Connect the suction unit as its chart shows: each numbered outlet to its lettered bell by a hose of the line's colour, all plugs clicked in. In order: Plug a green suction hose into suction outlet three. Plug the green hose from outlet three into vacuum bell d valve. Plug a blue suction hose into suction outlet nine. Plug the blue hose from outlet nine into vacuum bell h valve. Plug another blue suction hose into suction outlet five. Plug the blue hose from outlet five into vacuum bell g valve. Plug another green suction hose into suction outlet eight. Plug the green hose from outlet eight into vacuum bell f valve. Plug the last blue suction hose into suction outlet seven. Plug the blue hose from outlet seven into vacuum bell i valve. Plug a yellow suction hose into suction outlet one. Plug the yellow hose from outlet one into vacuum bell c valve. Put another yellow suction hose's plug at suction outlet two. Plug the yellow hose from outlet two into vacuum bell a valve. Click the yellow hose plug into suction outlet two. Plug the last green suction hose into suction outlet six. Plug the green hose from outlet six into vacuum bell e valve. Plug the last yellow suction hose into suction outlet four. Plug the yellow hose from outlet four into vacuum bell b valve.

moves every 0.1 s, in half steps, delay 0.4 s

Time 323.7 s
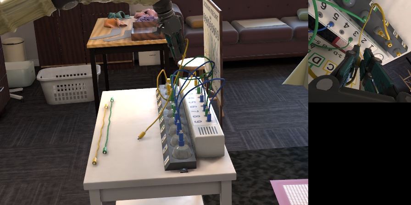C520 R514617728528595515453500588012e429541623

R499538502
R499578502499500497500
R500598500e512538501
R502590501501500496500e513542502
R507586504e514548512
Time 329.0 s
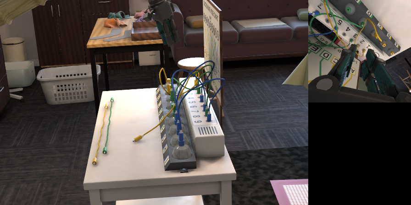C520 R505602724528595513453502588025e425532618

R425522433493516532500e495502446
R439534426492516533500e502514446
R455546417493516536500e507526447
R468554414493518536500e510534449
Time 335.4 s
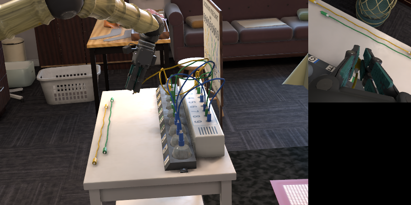C520 R470639698466593484478508597012e430545610

R497498609506510473500e478482584
R497496609506510473500e474484589
R496496610503510473500e471490591
R496498610503510473500e467494596
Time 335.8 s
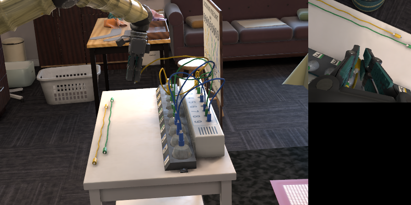C520 R469637722483598488486510599012e428540627

R498500611504508472500e463498595
R502498609504508472500e459504598
R506498607503510473500e457514601
R516498607503510473500e454524602
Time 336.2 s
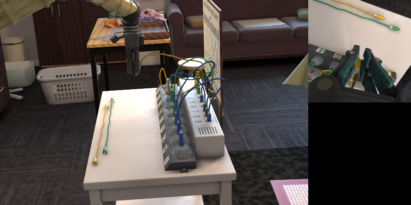C520 R468636746501600491495509600012e423537647

R529500604504508472500e455536600
R553502586504508472500e460548589
R578506559504510472500e473562573
R599508525504508476500
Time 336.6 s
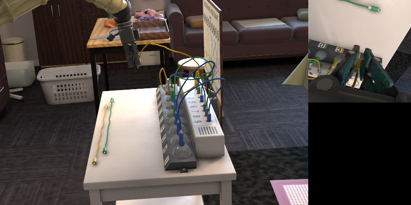C520 R468636770520598493504507600012e414539669

R604514499504504483500
R585526487
R555536489501500496500
R529528493
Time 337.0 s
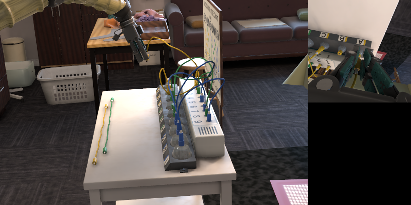C520 R479636788537592493512503599012e406550688

hold
hold
hold
hold
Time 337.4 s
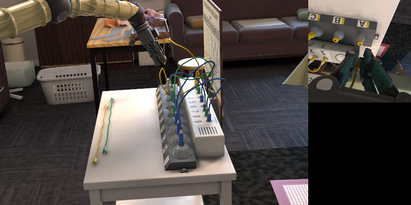C520 R496641788543590494514500599012e407564693

hold
R501500498
hold
hold
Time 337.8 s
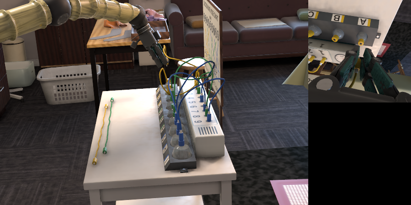C520 R498642788544589494514500599012e407565693

hold
hold
hold
R503530499
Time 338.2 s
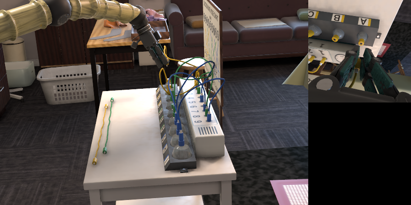C520 R498643787544590494514500599012e407566693

R503560499498500499500
R502564501
R499542502
R498524499
R498516499e506516494
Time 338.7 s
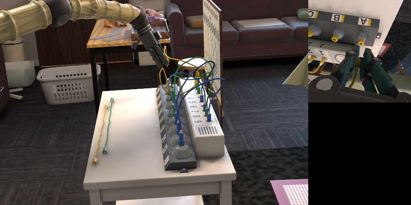C520 R498645787544590494514500599012e407567693

R500518500e505516496
R500522500
R498520499
R498526499
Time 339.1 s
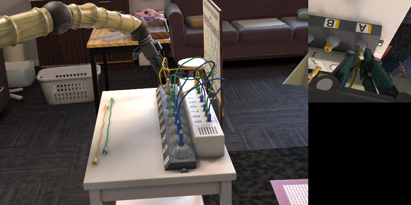C520 R498655787544589493514501599012e407574695

R498530499
R498530499
R498524499
hold
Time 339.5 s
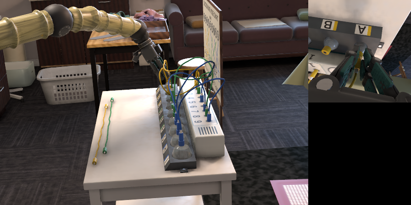C520 R498658787545589493514500599012e407576695

R498514499
R498506499
R498504499
hold
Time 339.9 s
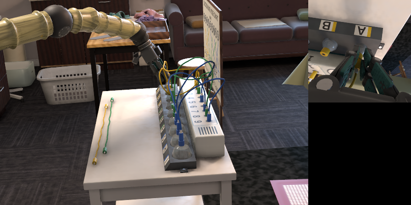C520 R498659787546588493514500599012e407577695

hold
R498504499499500502512
hold
R500502500
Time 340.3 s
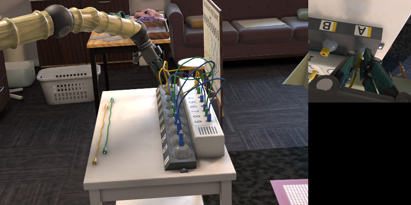C520 R498659787545589493514500599012e407576695

hold
hold
hold
R492482502
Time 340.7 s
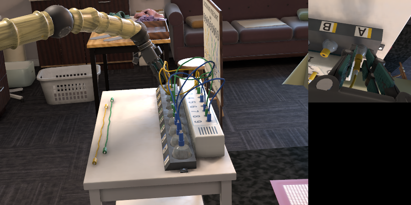C520 R498660787544589493514501599025e407577695

R475450505
R461418505
R453404502e498406477
R458402491501500503500
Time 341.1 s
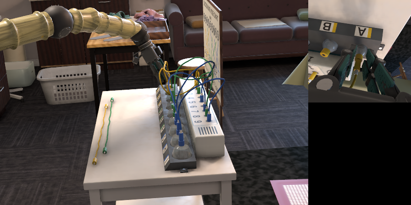C520 R498660787544589493514501599025e407577695

R469404470502502508500
R486414445502502511500
R504430421501502513500e527430420
R520448405501502513500e535446408
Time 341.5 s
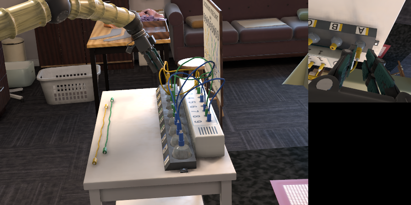C520 R491645788545589493514501599024e407561692

R529462399503504514500e536458406
R533468397502504516500e535468408
R536472399502502516500e532478413
R550476403500502514500e531494422
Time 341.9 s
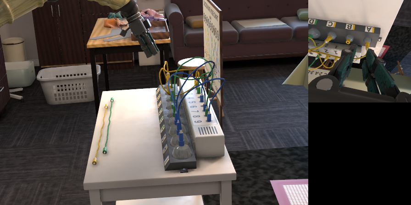C520 R487627778540591494515500599024e409541679

R566482412500502514500e533518440
R583494433501504513500
R594512457501504513500
R586538476502502511500
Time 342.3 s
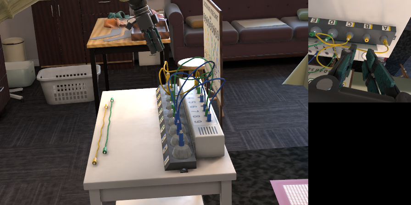C520 R494619756531595495516500599024e416533659

R564572487501502510500
R539588492
R517582497500500500500e515560510
R503556499e511532498
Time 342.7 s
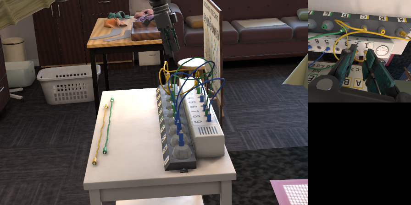C520 R511617741521598496518500598024e423542652

R500524500
hold
R497500501500500500500
hold
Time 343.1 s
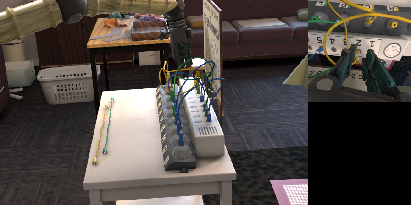C520 R520634739516599496519501598024e426559658

R503516499500500500497
R503546502500500500497
R508562503
R517556499501500498500
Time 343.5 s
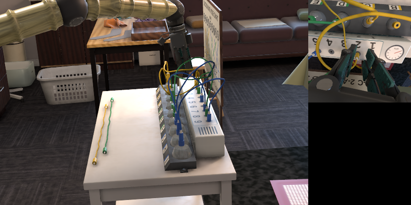C520 R520637739516599496519500598024e426560658

R521542494
R518528495
R514518497
R513512499
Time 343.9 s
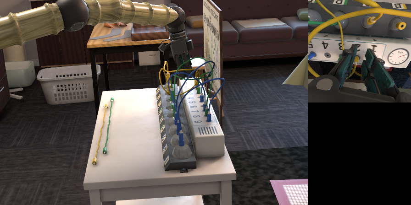C520 R521643739516599496519501598022e427566659

R508506498
hold
hold
R500498500498500499478
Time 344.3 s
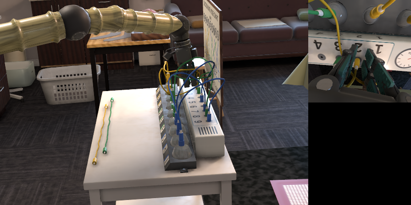C520 R525652738516599497519500598021e427573662

R500500500
R499500502500500500500
hold
hold
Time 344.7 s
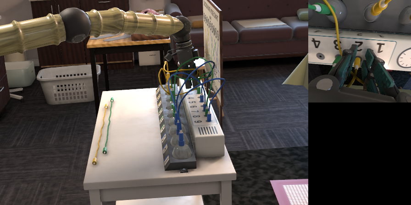C520 R527653738516599497519500598021e427575663

hold
hold
hold
hold
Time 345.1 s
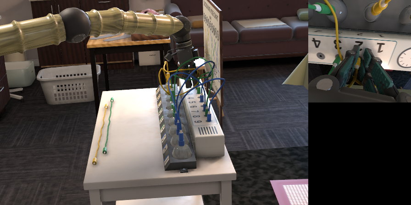C520 R527653738517599496519500598012e426575664

R497498501
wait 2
R499506502
R499514502
R499520502
R499526502
hold
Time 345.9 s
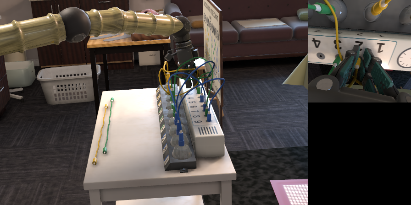C520 R527653738517598496519500598012e426575663

R497522501
R497510501
R499498502
R498494503
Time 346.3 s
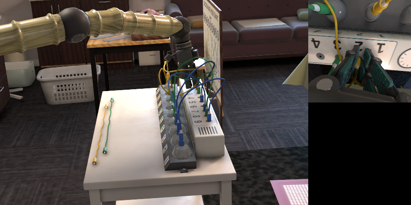C520 R527653738518598496519500598012e426575664

hold
hold
R496494502500500500512
hold
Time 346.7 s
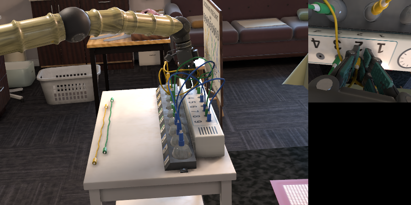C520 R527653738517598496519500598012e426575664

hold
R500498500
hold
hold
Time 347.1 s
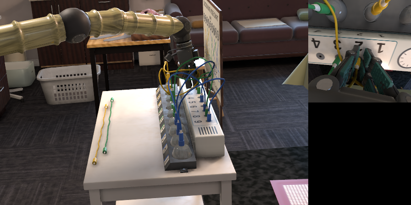C520 R527653738517599496520501598012e426575664

R489482502e504482483
R471452504
R463422504
R468402505
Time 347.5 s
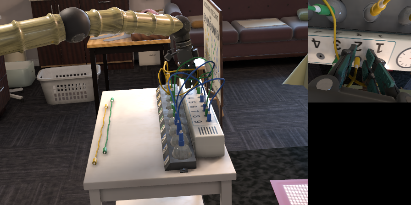C520 R526653739516599496519501598024e426575664

R471394507
R474392507e489434483
R458404508
R432424512
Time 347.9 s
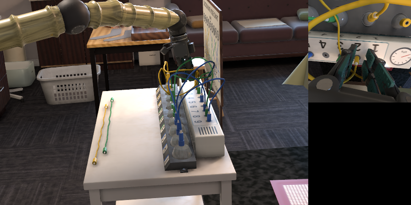C520 R522644739517598496519500598024e427565659

R408450516501498503500
R397470518499496504500e483434467
R398488512493492510500e486456478
R405496499486482517500e489472491
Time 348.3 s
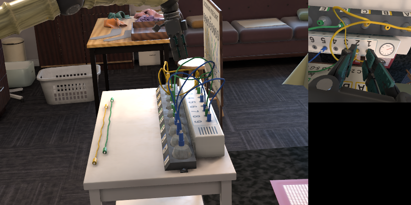C520 R515622741517598496520500598024e424548655

R413498483483476522500e495482489
R418498467481474526500e499488483
R426498453481474526500e501488477
R432500443481474526500e503488471
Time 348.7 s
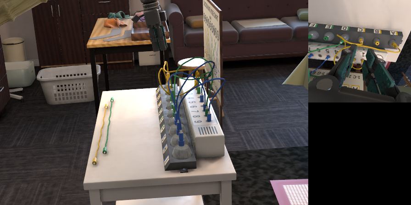C520 R494614744515599495516503599024e420533648

R440502436481474526500e505492467
R446500430481474526500e504492464
R452502425479474524500e504494464
R457502421480474523500e506496466
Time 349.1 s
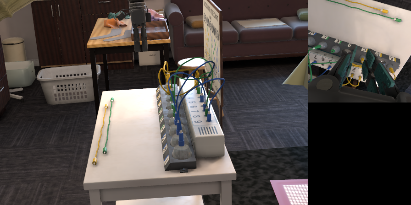C520 R476613737501599483496517599024e419528644

R460504420479474524500e506498466
R462506420479474524500e506502466
R467510420479474524500
R471512418480474523500
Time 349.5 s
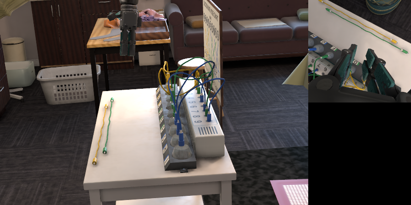C520 R464613723490594469473528592024e420526636

R472514419482474524519e497490479
R475518418481474526500e488478492
R479522419479474524500e481468511
R484526420480474523500e477464521
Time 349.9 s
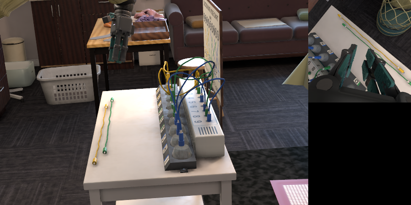C520 R455615705482586453451534580024e421525627

R487528419480474523500e482474517
R489532418480474523500e484480521
R494536419480474523500e487488523
R497538421480474523500e497500515
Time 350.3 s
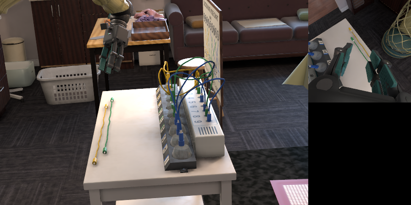C520 R450619687479575438431533564043e418520625

R498542424481472521500e494498527
R499546422481472521500e497504529
R497550428480474523500e511522517
R499556432480474523500e522536510
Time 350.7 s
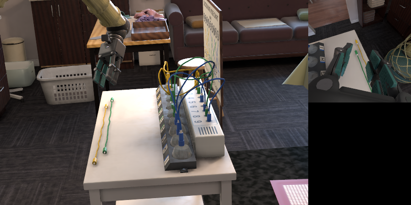C520 R447625669481562424415528544043e415516629

R502566439481472521500e526546515
R500574450481472521500e527554525
R496576466484476521500e527562532
R498574484487482516500e523562534
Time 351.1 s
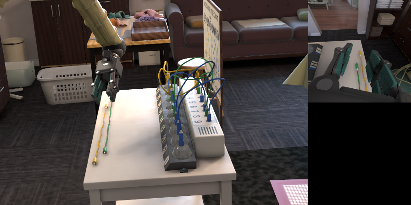C520 R447635653488548413404518523043e416518632

R501556496492488509500e516548527
R500526500
hold
hold
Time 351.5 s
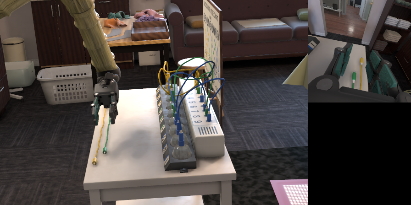C520 R447650642498535406400503503043e421529637

hold
hold
R495528497501500498478
R492556494503498499500
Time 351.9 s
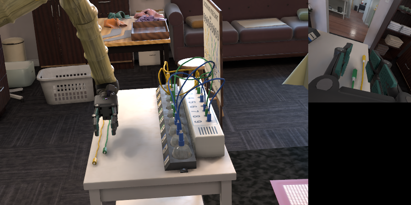C520 R447657641502531405400499498043e423535641

R493560496e516544508
R497546501e514538504
R497532501501500498500
R497522501
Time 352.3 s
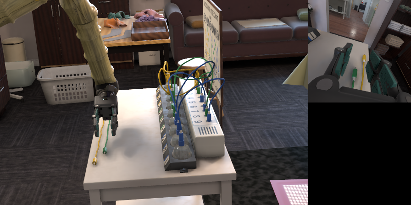C520 R446659641502531405400500498042e424537641

R500514500
R500508500
R500506500
R500506500500500500490
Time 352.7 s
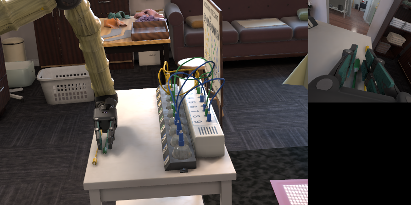C520 R445670641503532405400500497021e427545643

R500506500500500500490
R501506498502500501490
R501506498503500499493
R501506498503500499493
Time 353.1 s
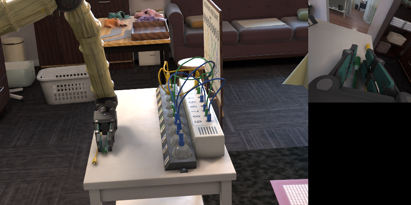C520 R445672641503532405400500497021e427546644

R500506500502500501494
hold
hold
hold
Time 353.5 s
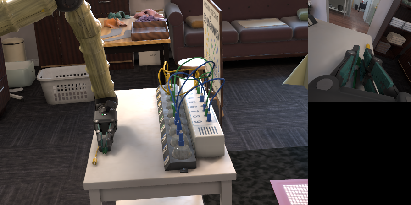C520 R445672641503532405400500497012e427546644

hold
R504474505505502496500e495474482
R506444509510508492500e488446468
R506428509517516485500e483428453
R504430508521520480500e483430446
R508434510522522478500e481432442
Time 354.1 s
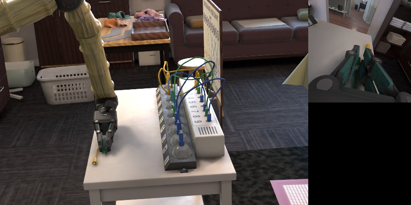C520 R445672641503531405400500497012e427546644

R508436510523524479500e478438442
R508436513523524479500e476440443
R511436517523522479500e473444446
R513438521523522479500e474450449
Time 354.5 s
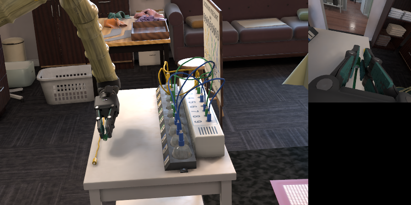C520 R446660642499540409400508505012e424533635

R515444524523524479500e476456453
R517446528522524478500e477462458
R518450531522522478500e478468461
R520454535523522479500
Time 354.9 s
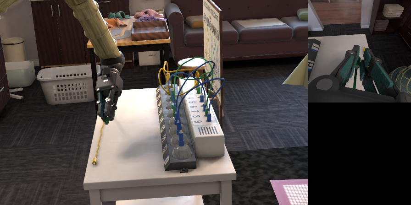C520 R449645645491558419406523527012e418519623

R523458537523522479500
R524464543523522479500
R527468547524522478500
R528474548524522478500e491488482
